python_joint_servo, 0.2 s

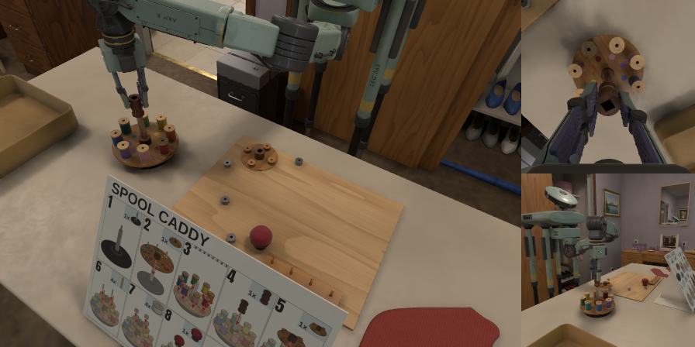R joints -13 111 85 83 69 97 49, 697 -290 177, 0 0 -100, 85 -52 0, 27. Torso joints 592. Base. Camera 1168 325 709, -60 -32 -73, -52 85 5
arm.servo_j([-0.224, 1.943, 1.480, 1.452, 1.207, 1.695, 0.854])
arm.gripper.move(0.027)
torso.move(0.592)
base.move(0.000, 0.000, 0.000)

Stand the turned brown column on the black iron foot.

arm.servo_j([-0.226, 1.937, 1.484, 1.459, 1.212, 1.689, 0.852])
arm.gripper.move(0.018)
